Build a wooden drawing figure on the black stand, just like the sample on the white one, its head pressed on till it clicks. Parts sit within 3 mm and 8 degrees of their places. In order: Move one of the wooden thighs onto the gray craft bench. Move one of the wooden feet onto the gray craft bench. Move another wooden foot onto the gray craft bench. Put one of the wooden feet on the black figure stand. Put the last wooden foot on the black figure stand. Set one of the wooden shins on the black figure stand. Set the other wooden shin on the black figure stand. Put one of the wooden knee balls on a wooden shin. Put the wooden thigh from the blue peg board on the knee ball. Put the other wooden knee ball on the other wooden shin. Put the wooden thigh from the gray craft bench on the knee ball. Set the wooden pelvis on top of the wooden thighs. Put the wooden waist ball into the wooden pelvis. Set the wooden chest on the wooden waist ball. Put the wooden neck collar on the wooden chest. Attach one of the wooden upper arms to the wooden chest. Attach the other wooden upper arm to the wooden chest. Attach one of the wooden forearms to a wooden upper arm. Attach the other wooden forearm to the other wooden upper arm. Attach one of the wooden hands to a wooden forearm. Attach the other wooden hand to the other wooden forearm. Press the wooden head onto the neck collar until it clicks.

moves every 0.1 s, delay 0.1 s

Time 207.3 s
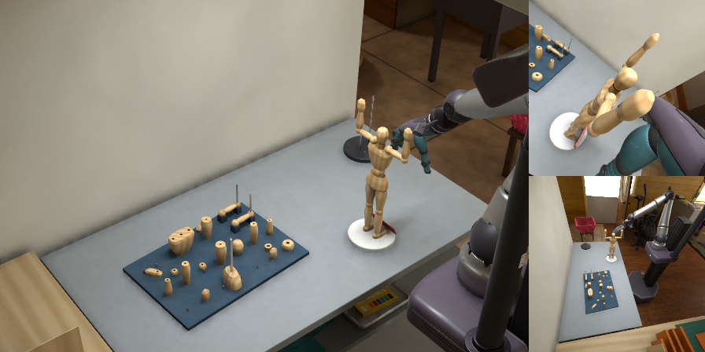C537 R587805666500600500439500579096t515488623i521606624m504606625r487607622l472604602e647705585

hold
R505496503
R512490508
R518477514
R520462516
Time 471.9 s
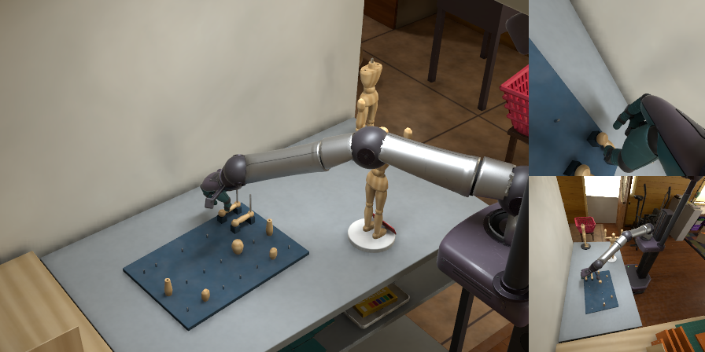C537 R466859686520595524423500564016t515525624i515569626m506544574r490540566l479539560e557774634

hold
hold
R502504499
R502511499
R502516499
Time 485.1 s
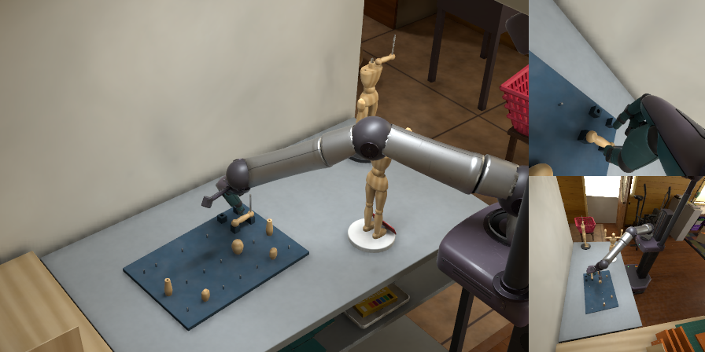C537 R476855676526595516446500584016t515525624i516569626m507544574r490540566l479539559e556763625

hold
hold
hold
hold
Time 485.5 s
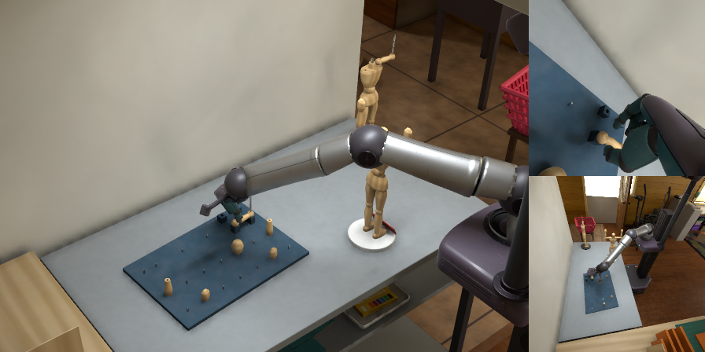C537 R475859676526595516446500584016t515525624i516569626m507544574r490540566l479539559e555766625

hold
hold
R502498501
hold
hold
R502499500
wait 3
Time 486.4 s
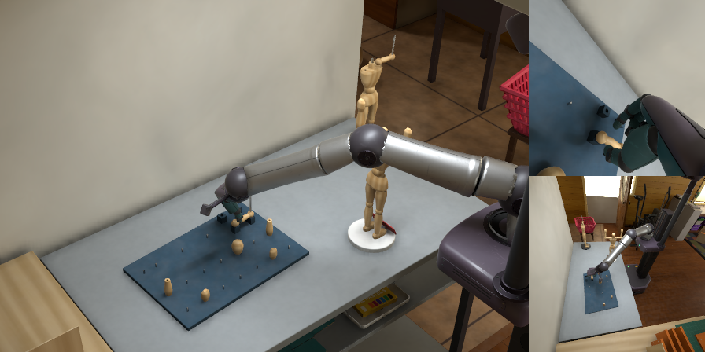C537 R476859676526595516446500584016t515525624i516569626m507544574r490540566l479539559e555766625

R501505500500501500500
R501511500
R501516500
R501516500
R501511500501500500500
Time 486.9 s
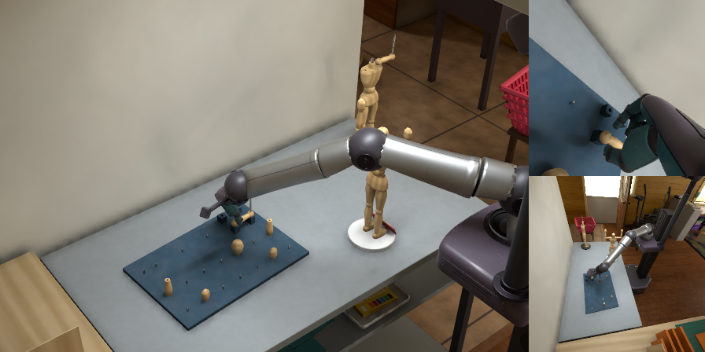C537 R475862676526595516447500585016t515525624i516569626m507544574r490540566l479539559e554769625

hold
hold
hold
Rt500504500i500494499
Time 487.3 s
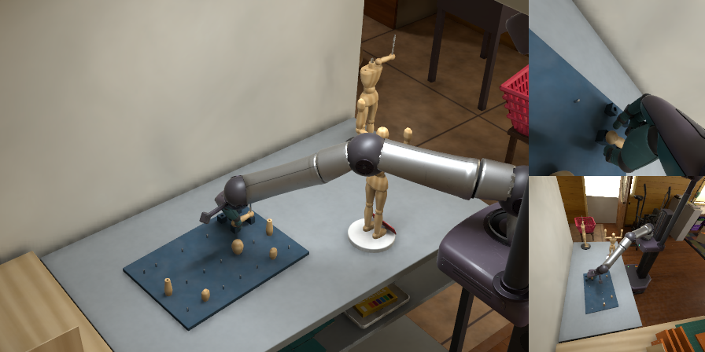C537 R475865676526595517447500585016t515525624i516569626m507544574r490540566l479539559e554772624

hold
Rt500504500i500495500
Rt500504500i500496500
Ri500496500
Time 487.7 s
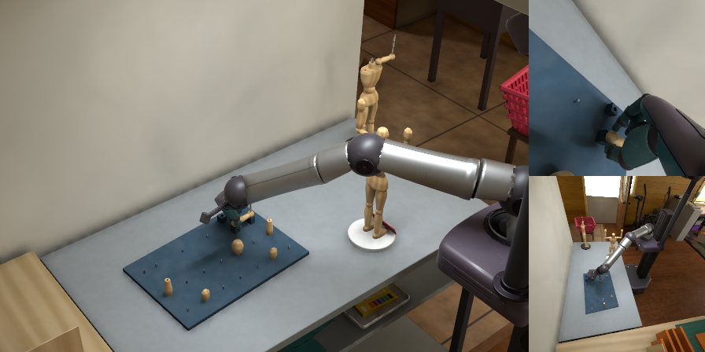C537 R475865676526595517447500585009t515529624i516563625m507544574r490540566l479539559e554772624

Rt500499500i500497500
Rt500504499i500495499m500500499
Rt501510497i502490497m500500497r500500497l500500498
Rt501515495i502487495
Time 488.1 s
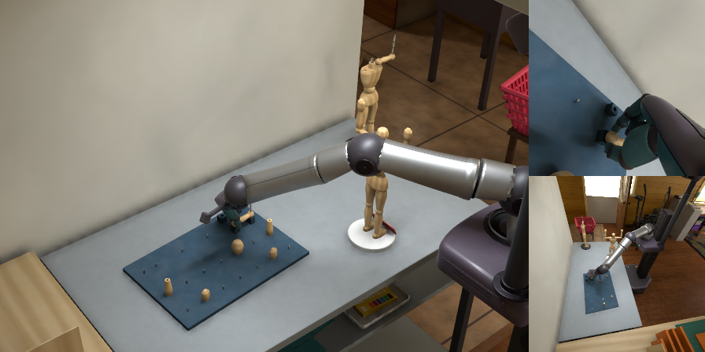C537 R475865676526595517447500585008t515530624i515561626m507544574r490540566l479539559e554772624

Rt501514496m500500497r500500497l501500497
Rt501514496i502487496m500500497r500500497
Ri502487496m500500497r500500497l501501498
Rm500500497r500500497l500500498
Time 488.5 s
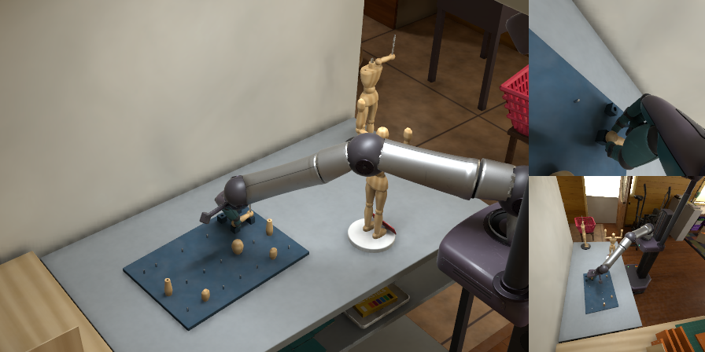C537 R475865676526595517447500585006t515531624i516560625m507544570r490540562l479539556e554772624

Rm500500497r500500497l500500498
hold
R501493500t502514496m500500497r500501498l500501498
R501483500e503490505
R498475503501498501500m500500497r499501498l500501498e503485503
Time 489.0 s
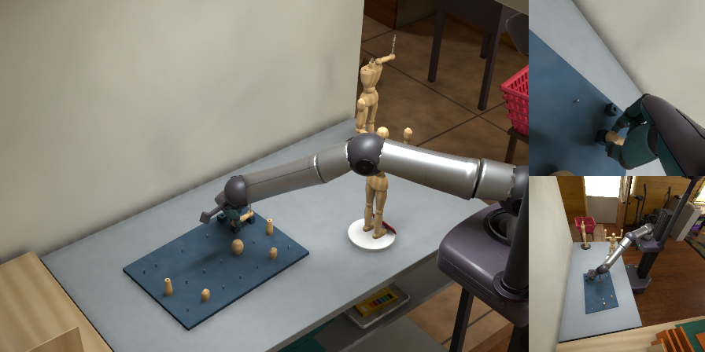C537 R475865676526595517447500585006t515531624i516560625m507544565r491540558l479540553e554772624

R493473510504493503500e503484503
R487477516508488505500e502488500
R483482520510483507500m500501499r500502499l500501499
R481487521511481507500
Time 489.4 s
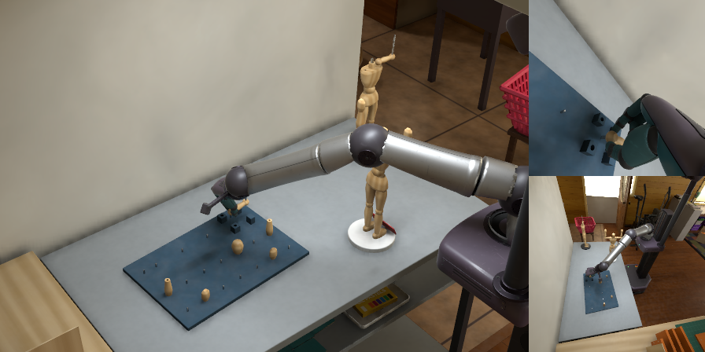C537 R472857680521595524440493580006t515531624i516560625m507544563r490541556l478541551e555766625

R481490519510479507500
R482493516510478506500
R484495512509477505500
R486496508508477504500
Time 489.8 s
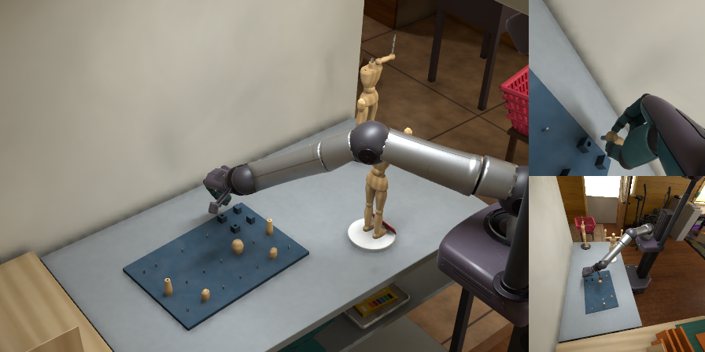C537 R465854687507592538424480562007t515531624i516560625m507545563r490543556l478542551e555764625

R488497505507476502500
R490498502506476501500
R493500500505476500500
R496501498504476499500
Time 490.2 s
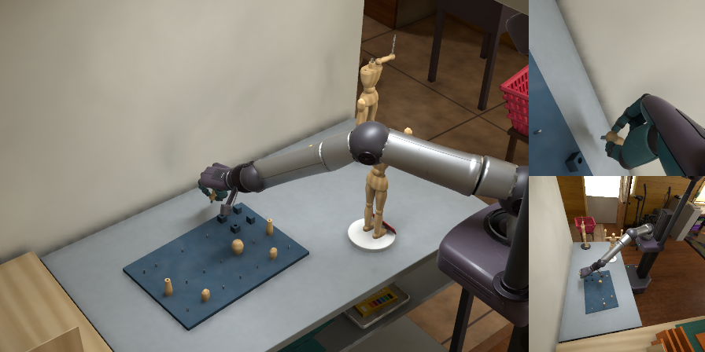C537 R460853689494589546411475537007t515531624i516560625m507545563r490543556l478542551e555764624

R500503496503476497500
R503501493502475496500e491519469
R507500491502476496500e494511480
R510499489501476495500e498502493
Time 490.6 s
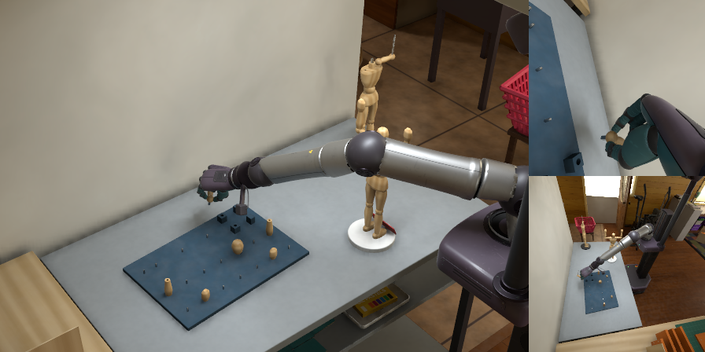C537 R459854688484588545403477510007t515531624i516560625m507545563r490543556l478542551e553766618

R513498490500476494500e503492507
R517497490499476493500e503490511
R520497489499477491500
R523496486499477491500
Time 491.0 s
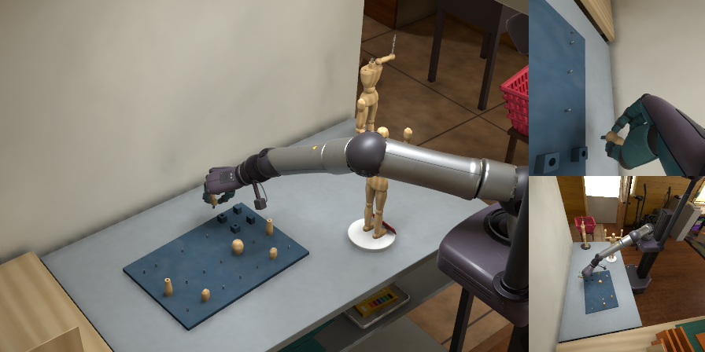C537 R463854684478589541403484483007t515531624i516560625m507545563r490543556l478542551e553766617

R526495486498477490500
R528497485497478490500
R529501486497479490500
R525509487497483491500
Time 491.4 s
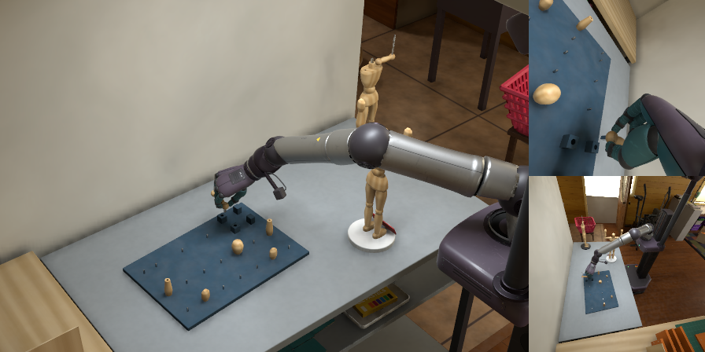C537 R470853679478592533409494458007t515531624i516560625m507545563r490543556l478542551e555761618

R518518491498489494500
R510519495
R505514498499498498500
hold
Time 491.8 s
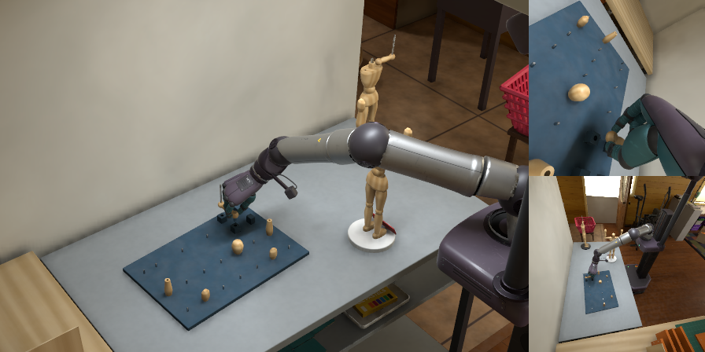C537 R476859676481594529415499447007t515531624i516560625m507545563r490543556l478542551e555762620

hold
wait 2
R501500500500501501500
R501502500499502501500
R501504500499503501500
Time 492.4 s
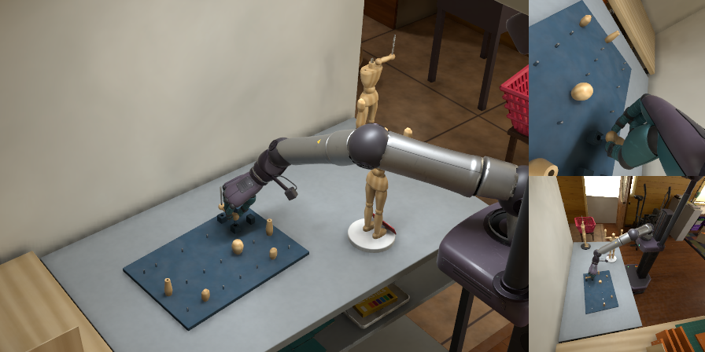C537 R476860676481594528415499447007t515531624i516560625m507545563r490543556l478542551e554763621

R501505500
R501506499
R501506499
R501506499
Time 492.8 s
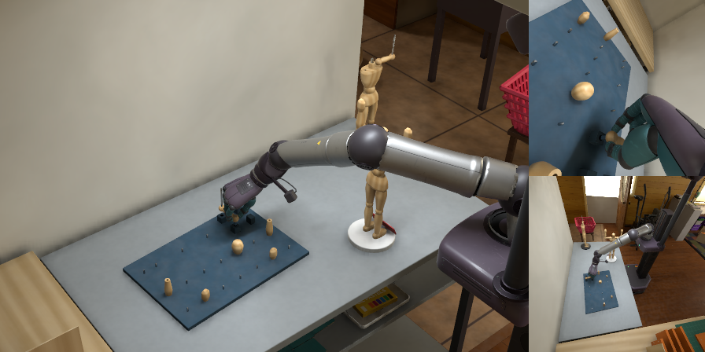C537 R476861676482594528414498449007t515531624i516560625m507545563r490543556l478542551e554764621

R501506500
R501506500
R501506500
R501504500
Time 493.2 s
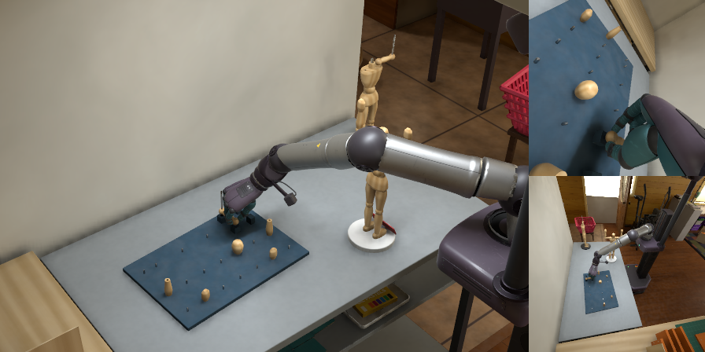C537 R476864676482594528414498449007t515531624i516560625m507545563r490543556l478542551e554766621

hold
R501500500
hold
hold
Rt501507498i501493498
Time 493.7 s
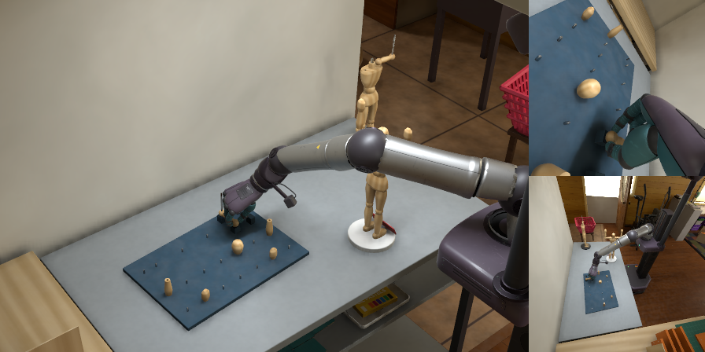C537 R476865676482594528414498449007t515531624i516560625m507545563r490543556l478542551e554767622

R501498500t499500500i500499500
R501497500t500498500i500502500
R501495500t500496500i500504500
R500489499500501501500t501495500i500507500m500500502r500499502l500499501
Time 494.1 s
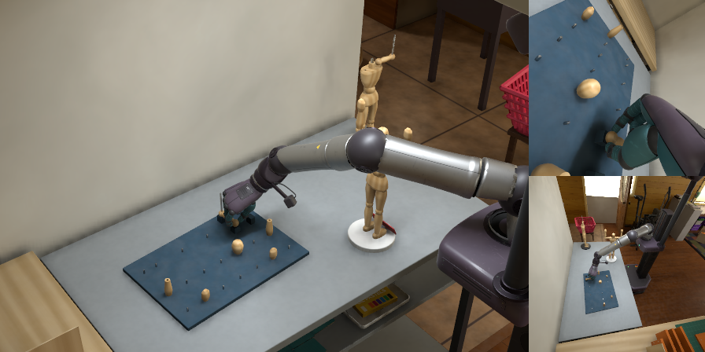C537 R476865676482594528414498449009t515529624i515562626m507545563r490543556l478542551e554767622

R497481499500503502500t500496500m500497504r500497503l501498505
R490474497498508504500t500498500m500499506r500498506l500499504
R482471496497514507500m499500506r500499504l501498504
R477472495496518509500m499500506l501499504
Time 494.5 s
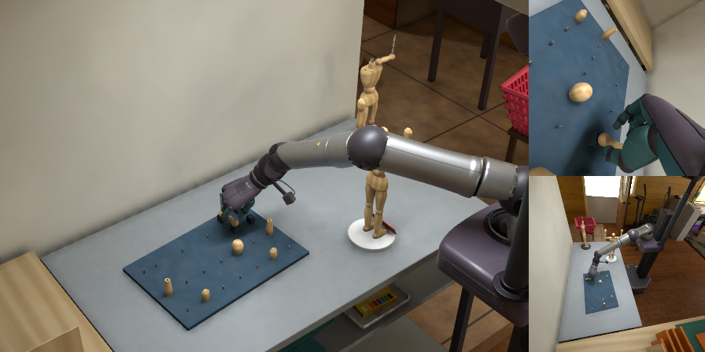C537 R474860676481594528412496452016t515525624i515568626m507543567r490540559l478540554e554763620

R475474494495520510500m500500505r500500502l501499504
R477476494494521510500r500500502
R479478495493522510500m500500502r500500502
R482480496493522510500r500500502
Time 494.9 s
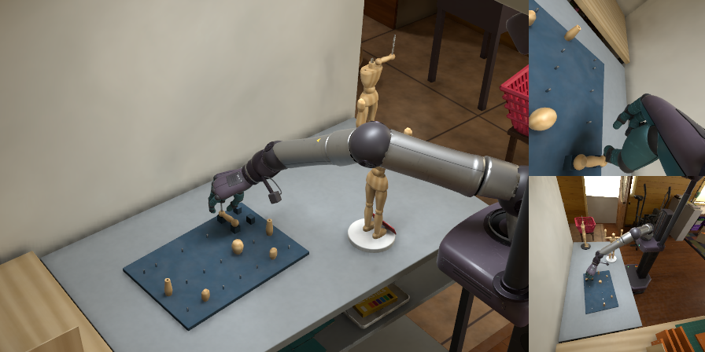C537 R466852674477593527405485473017t515525624i515569626m507544573r490540563l479539559e555759617

R484482496493522509500r500500502
R487483497493521509500r500500502
R488483497492521508500e500496487
R490485497492521508500
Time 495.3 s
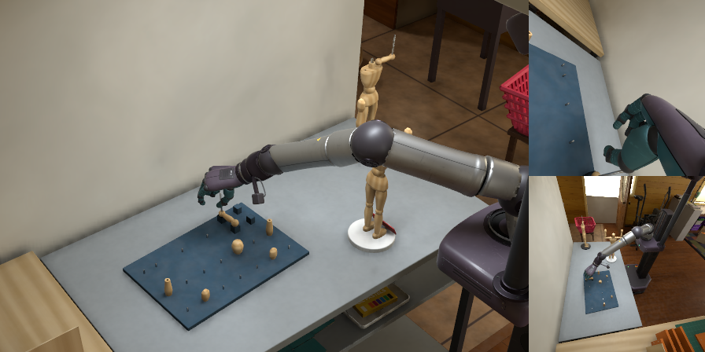C537 R460846673474593526404473499017t515525624i515569626m506543574r490540566l479539559e555756613

R492487498491522507500
R494488498491522507500
R496489499491522507500
R498490499491522507500
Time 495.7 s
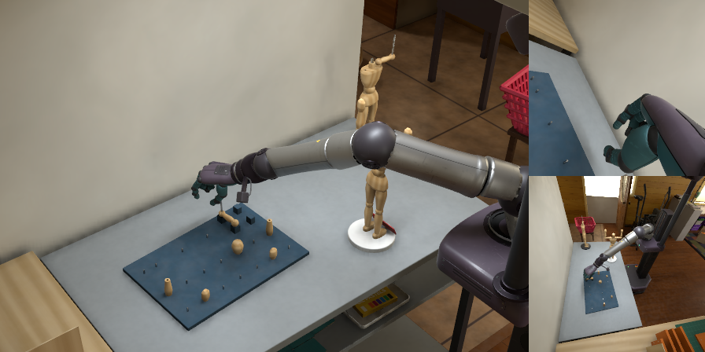C537 R456842672472593523409467525017t515525624i515569626m506543574r490540566l479539559e555754609

R500491499491522506500
R501492499491522506500
R503493499490522505500
R504494499490521505500
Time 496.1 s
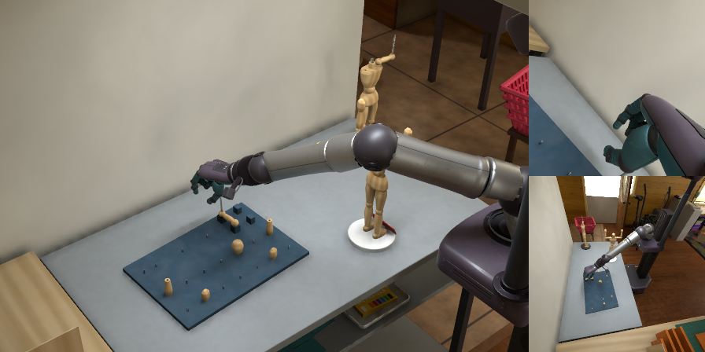C537 R455839672471593521422464551017t515525624i515569626m506543574r490540566l479539559e555753606

R506495500490522505500
R507497500490522504500
R508497499490522504500
R509497499491522504500
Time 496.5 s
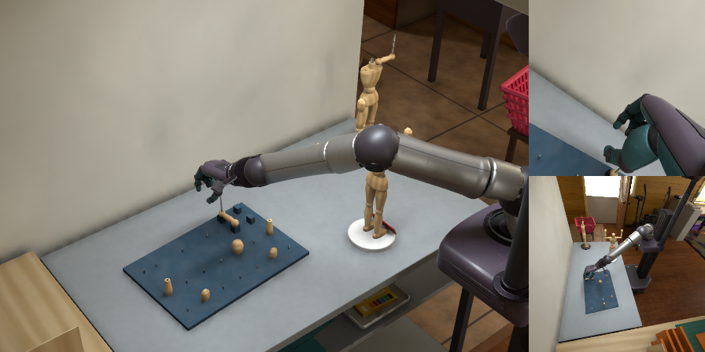C537 R457837671470594517439467572017t515525624i515569626m506543574r490540566l479539559e556752604

R510497500491522504500
R511498500491522503500
R511499500490522503500
R512499500491522503500e500500505
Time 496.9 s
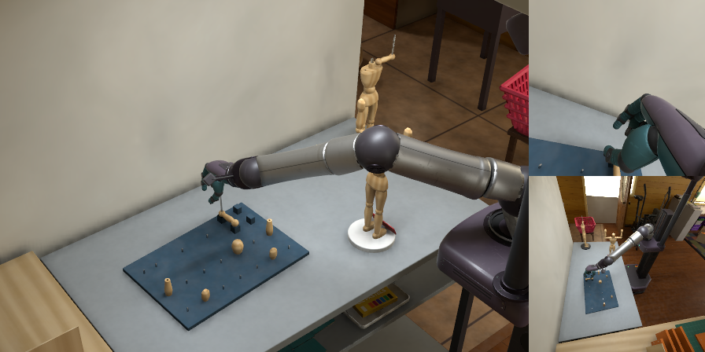C537 R459837671470594515461474588017t515525624i515569626m506543574r490540566l479539559e556752603

R513499500491523503500e500501505
R514499501492523502500e499503505
R513499501492523502500e499505504
R514500502492523502500e497507506
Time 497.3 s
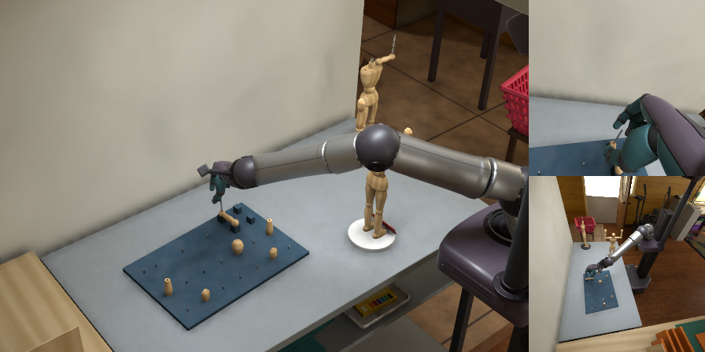C537 R463837671470594513487483598017t515525624i515569626m506543574r490540566l479539559e556752604

R514500502492523502500e497508506
R515500504493523502500
R515501504493524501500
R515503505494524501500
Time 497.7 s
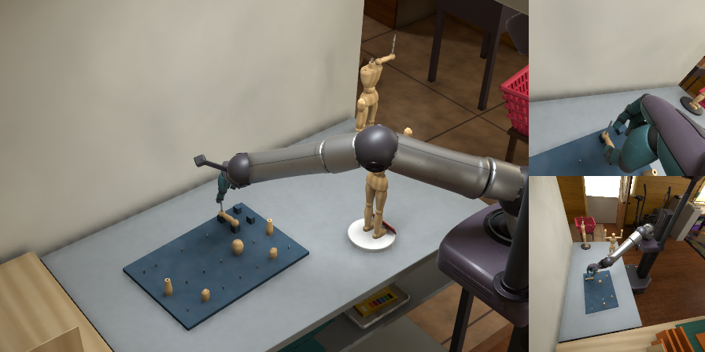C537 R467837672471595512513492599017t515525624i515569626m506543574r490540566l479539559e555754605

R515506505495524501500
R515512506496524501500
R515520508496523501500
R514535507497521500500
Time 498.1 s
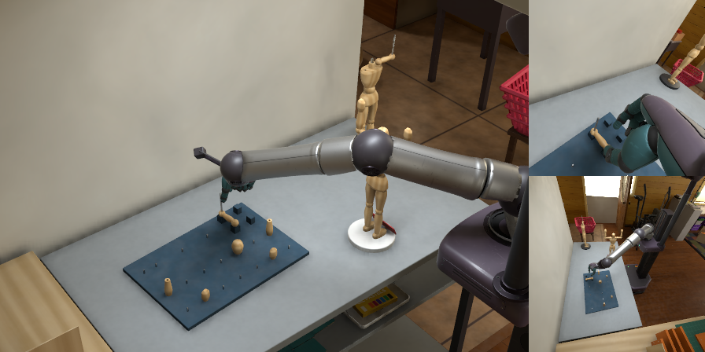C537 R472839674473595514540498592017t515525624i515569626m506543574r490540566l479539559e554759608

R512547506498517500500
R509549503499511500500
R506540501
R504524500
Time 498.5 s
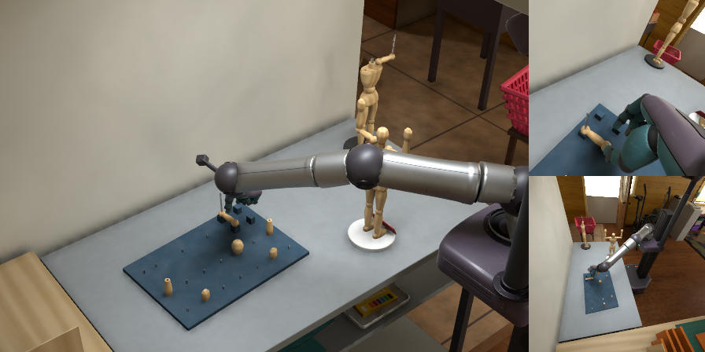C537 R476853676476596517558500581017t515525624i515569626m506543574r490540566l479539559e552773613

hold
hold
hold
hold
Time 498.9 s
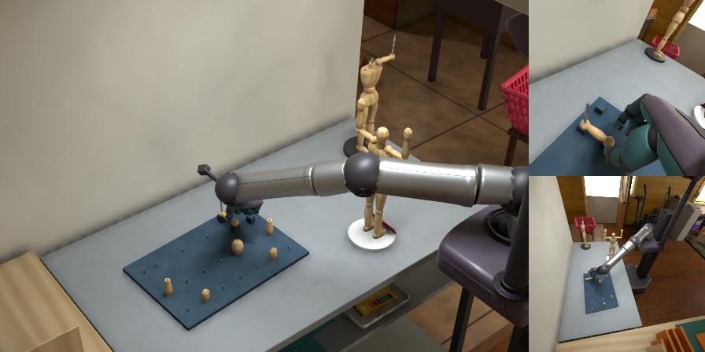C537 R476859676476596517560501580017t515525624i515569626m506543574r490540566l479539559e551778614

R501506500
R501512500501499499500
R502517500
R501516500
R502511500
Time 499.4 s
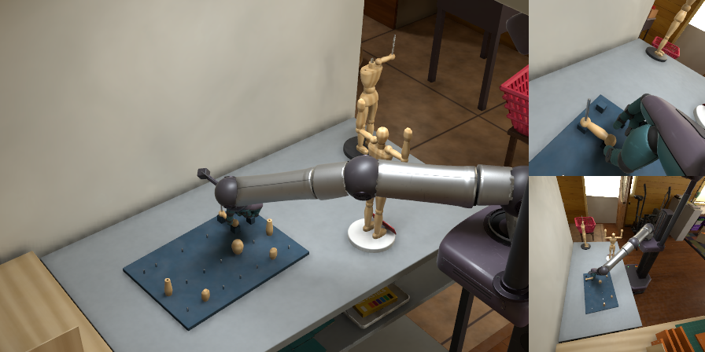C537 R476862676477596517559500581017t515525624i515569626m506543574r490540566l479539559e551781615

hold
hold
hold
Rt500504501i500494500
hold
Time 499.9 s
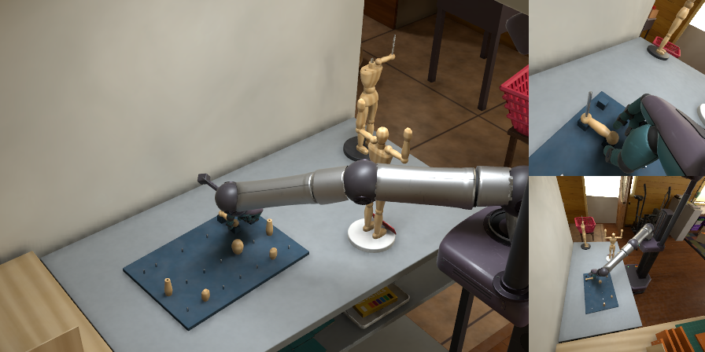C537 R476866676477596518559499581017t515525624i515569626m506543574r490540566l479539559e552784615

Rt500505500i500494500
Rt500506500i500494500
Rt500506500i500494500
Rt500503499i500496499
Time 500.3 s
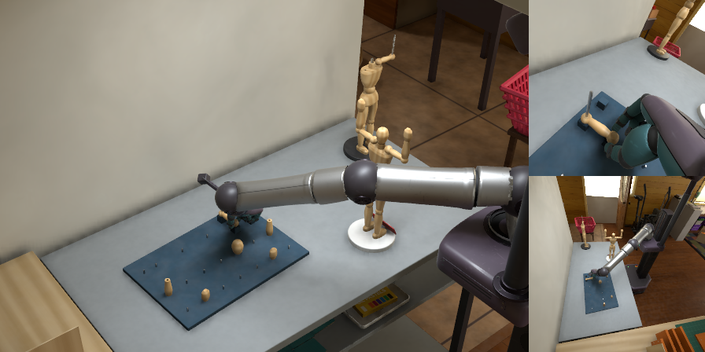C537 R476865676477596518559499581008t515530625i515562626m506543574r490540566l479539559e552784615

Rt501508497i502491497m500500499r500500499l500501499
Rt501513496i502486495m500500497r500500497l500500497
Rt501516495i502486495l501500497
Rt501516495i502485495m500500497r500500497l501501497
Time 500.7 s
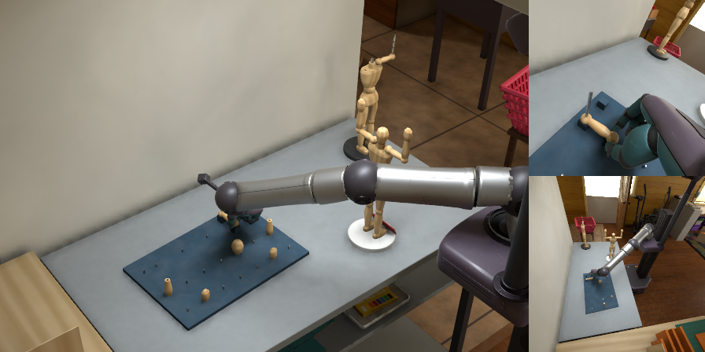C537 R476866676477596518559499581007t515530625i516560626m506543573r490540565l479539558e552784615

Rm500500497r500500497l501501497
Rm500500497r500500497
Rm500500497r500500497l500500498
hold
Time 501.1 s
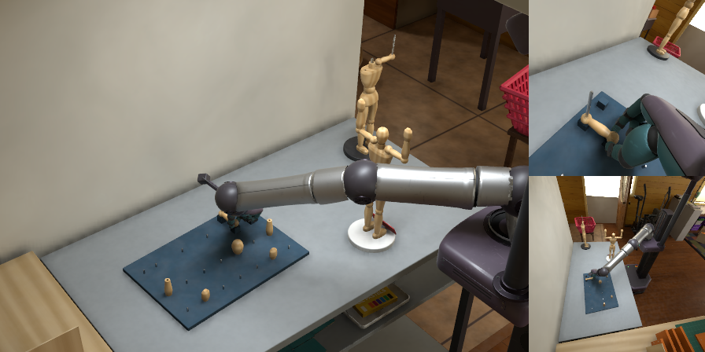C537 R476865676477596518559499581006t515531624i515560626m506544569r490540561l479540554e552784615

Rm500500497r500501497l500501498
R501493499
R501483499m500500497
R502467500m500500497r499501499l500501499
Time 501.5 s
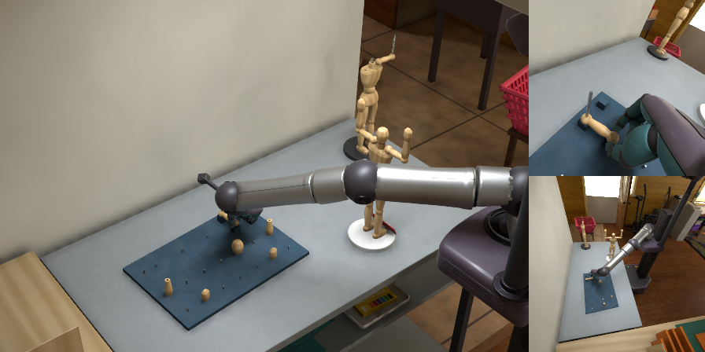C537 R476865676477596518559499581006t515531624i515561626m507544566r491541557l479541552e552784615

R503451501
R505438502m500501499r500501499
R507431504
R510429507
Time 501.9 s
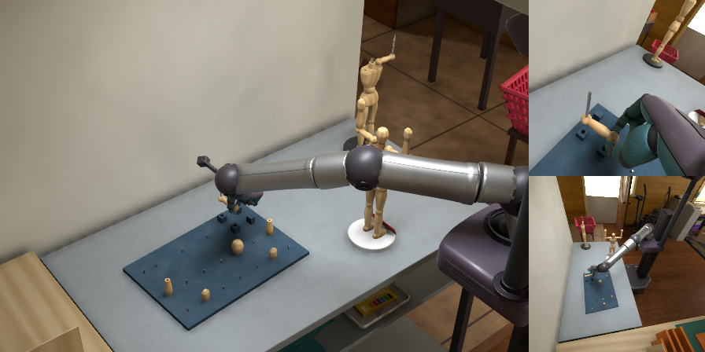C537 R477849677477596518559500581006t515531624i515561626m507544563r490542557l479542551e552772613

R512428510t502515496r499501499
R514429513
R517430516
R521433519500498500500
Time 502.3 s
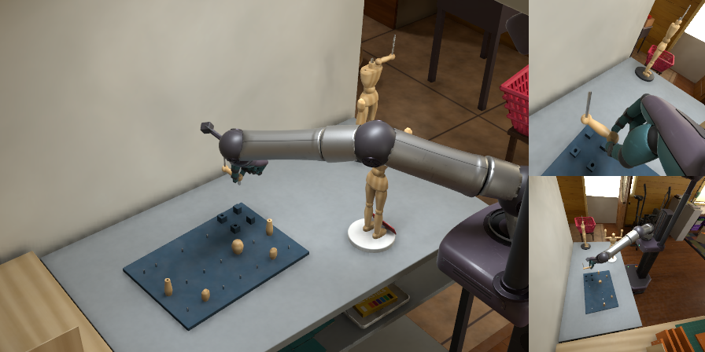C537 R480826680477596518559500581007t515531624i515561626m507545563r490542556l478542551e555755611

R525435523500494500500
R528437527500488501500
R532440530500483501500
R535443533501480501500
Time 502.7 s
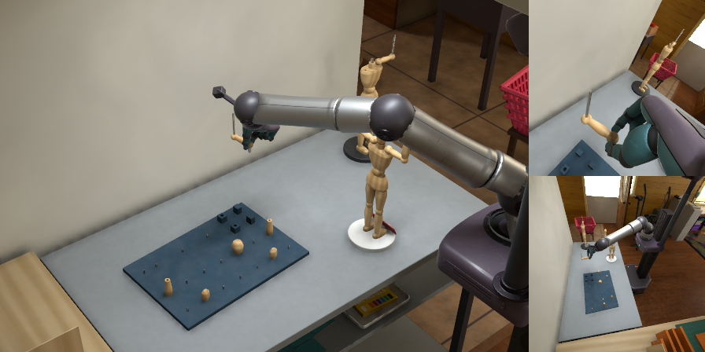C537 R488804688475596515552500586007t515531625i515561626m507545563r490542556l478542551e563738612

R538447536501478501500
R540451539501478501500
R542456542501477501500
R544460544501477501500
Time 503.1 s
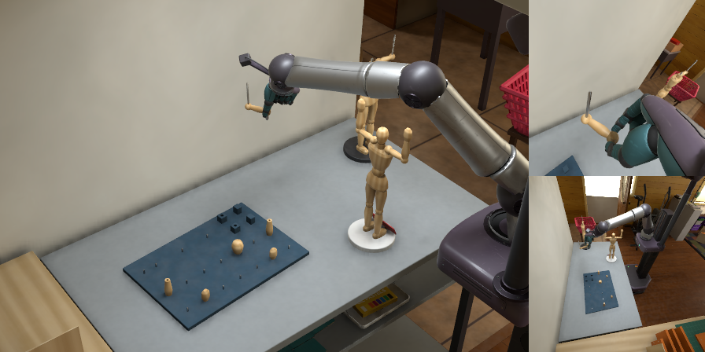C537 R500787700471595509529500596007t515531625i515561626m507545563r490542556l478542551e577720615

R546465545501477501500
R548469547500477501500
R550473549500477501500
R551477550500477501500
